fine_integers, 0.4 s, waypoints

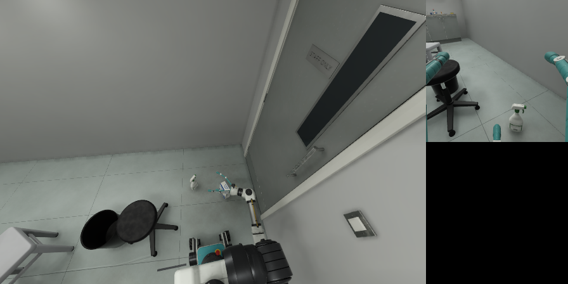R 536 -106 697, 53 82 -22, 64 -56 -52, 175, tips 0 -96 200, 83 48 200, -83 48 200. Base. Head -10 52. Camera 99 -20 1840, 60 -10 -79, -17 -99 0
53556,-10614,69728,-18975,-4167,-10944,17490,0,-9620,19957,8322,4800,19961,-8326,4800,19960,0,0,0,-1733,9086

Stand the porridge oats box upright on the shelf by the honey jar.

53519,-24870,59314,-23383,-3674,-14176,17490,0,-9617,19958,8318,4795,19963,-8319,4795,19963,-3,9,0,-1719,9084
